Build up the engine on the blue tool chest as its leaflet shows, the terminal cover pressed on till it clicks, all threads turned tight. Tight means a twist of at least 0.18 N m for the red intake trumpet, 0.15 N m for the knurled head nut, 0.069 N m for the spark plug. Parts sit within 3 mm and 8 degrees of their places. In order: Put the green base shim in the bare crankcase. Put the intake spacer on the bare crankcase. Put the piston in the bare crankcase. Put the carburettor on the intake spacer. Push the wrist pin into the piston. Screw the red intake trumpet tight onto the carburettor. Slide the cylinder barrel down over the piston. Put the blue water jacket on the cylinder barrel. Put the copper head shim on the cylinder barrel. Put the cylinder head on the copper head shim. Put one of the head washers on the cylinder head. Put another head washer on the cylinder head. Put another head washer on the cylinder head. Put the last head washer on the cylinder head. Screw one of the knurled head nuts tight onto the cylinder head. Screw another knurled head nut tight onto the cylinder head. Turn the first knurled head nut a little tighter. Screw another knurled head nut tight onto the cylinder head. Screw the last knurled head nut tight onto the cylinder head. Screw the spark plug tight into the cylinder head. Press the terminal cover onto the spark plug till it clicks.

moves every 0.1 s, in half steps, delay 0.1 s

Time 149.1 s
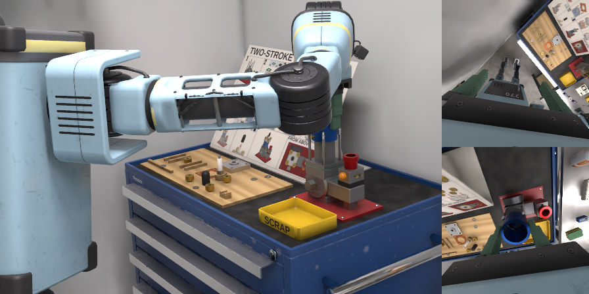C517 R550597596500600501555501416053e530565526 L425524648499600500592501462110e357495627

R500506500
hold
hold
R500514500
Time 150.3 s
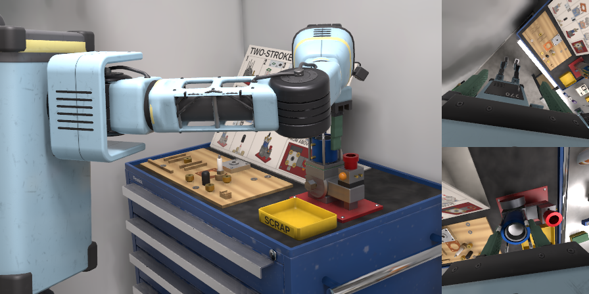C517 R550609596500600501555501416053e530567523 L425524648499600500592501462110e357495627

hold
R500502500498500501510
R500502500498500501508
R500500500500500500500
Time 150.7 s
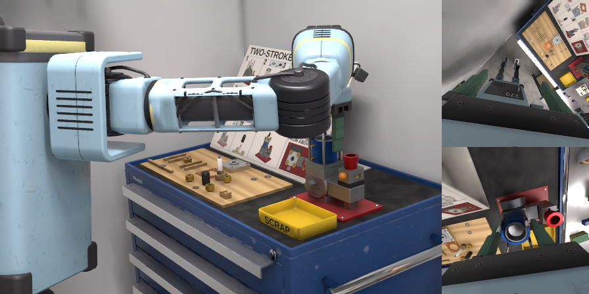C517 R550609596500600500555500416063e530567523 L425524648499600500592501462110e357495627

hold
hold
hold
R500482500
R500460500
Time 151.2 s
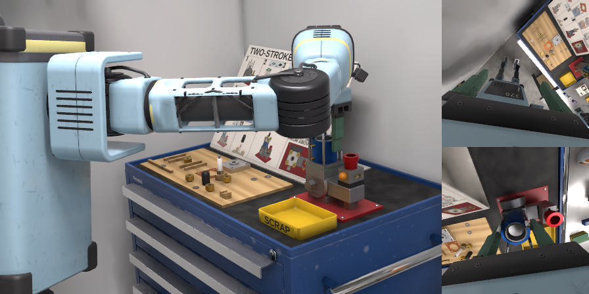C517 R550609596500600500555500416061e530567523 L425524648499600500592501462110e357495627

R497438504
R493428508
R477440521e506486529
R460464536e506486535
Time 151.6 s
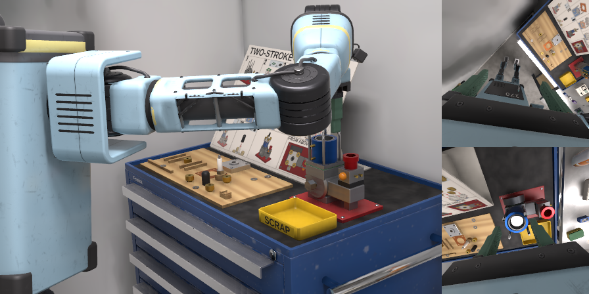C517 R549597597500600501555501416061e530566526 L425524647499600500592501462110e357495627

R444488553
R433510563498502501500
R429518568500502500500
R428526566
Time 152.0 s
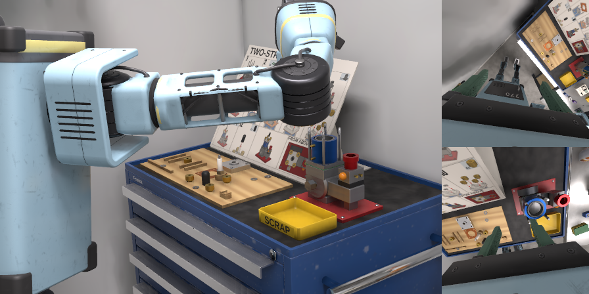C517 R538593608500600500554500416061e532564536 L426524648499600500592501462110e357495627

R427534564
R430536565
R432540564500502500500
R430540565
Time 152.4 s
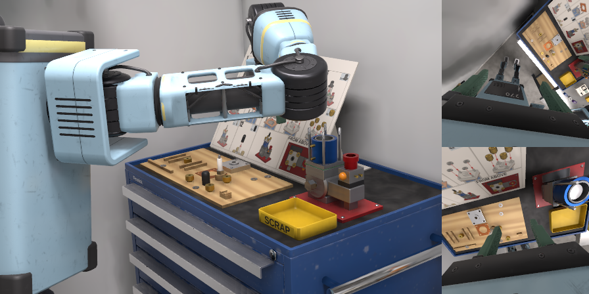C517 R522600622500600500554500416061e532566548 L425524647499600500592501462110e357495627

R431540562e491508565
R431538562e486506565
R432538561
R436540559502502499500
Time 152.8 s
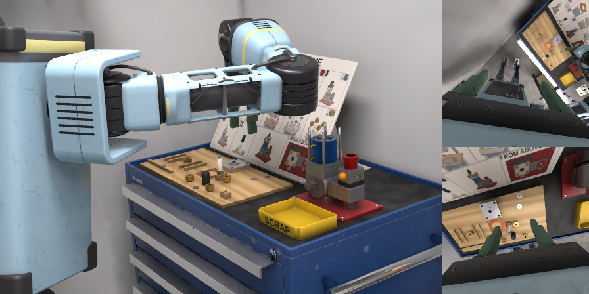C517 R507608636501600500553500415061e530568564 L425524648499600500592501462110e357495626

R447534550
R458524537
R472520525501500502500
R483518515
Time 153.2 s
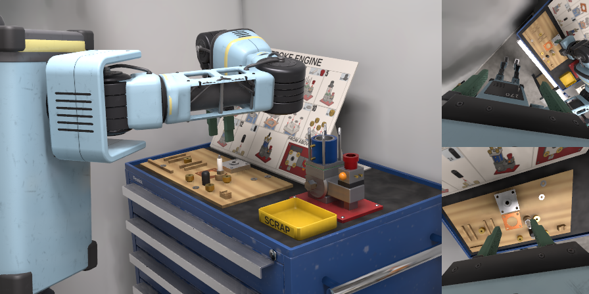C517 R495616646501600500552500415061e525571576 L425524648499600500592501462110e357495626

R492518506
R498520501
R500514500
hold
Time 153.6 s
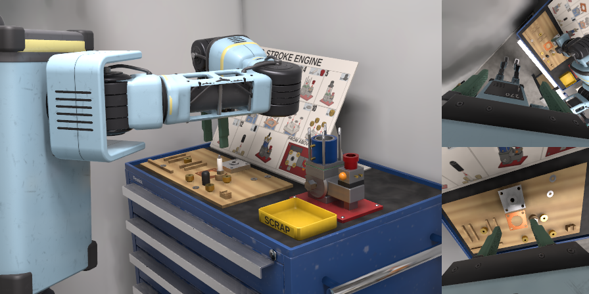C517 R493620648500600500552500415061e524573578 L425524648499600500592501462110e357495626

hold
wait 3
R500502500
R500506500
R502510499
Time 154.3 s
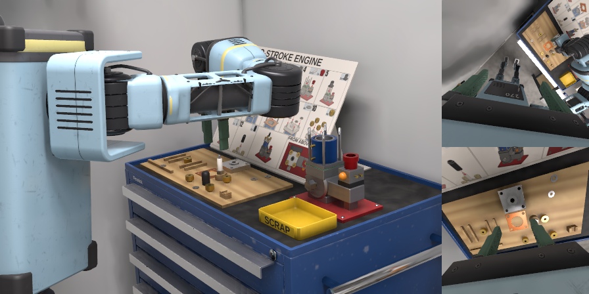C517 R493621648500600501552500415061e524573578 L425524648499600500592501462110e357495626

R502510499
R500510500500502500500
R500510500
R500510500
